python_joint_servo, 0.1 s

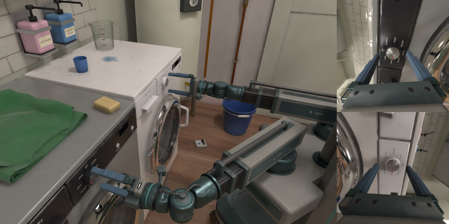R joints -40 46 46 92 -6 -3, 590 321 777, 69 72 0, 0 0 100, 80. L joints 99 24 25 -90 57 -167, 153 775 777, 74 67 0, 16 -17 -97, 80. Torso joints 288. Camera -332 817 1306, 74 -39 -56, -46 -89 1
right.servo_j([-0.702, 0.046, 0.046, 1.614, -0.108, -0.045])
right.gripper.move(0.080)
left.servo_j([1.735, 0.024, 0.025, -1.565, 0.998, -2.914])
left.gripper.move(0.080)
torso.move(0.288)

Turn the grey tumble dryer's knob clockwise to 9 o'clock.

right.servo_j([-0.698, 0.031, 0.031, 1.594, -0.111, -0.025])
left.servo_j([1.792, 0.017, 0.018, -1.565, 1.054, -2.914])
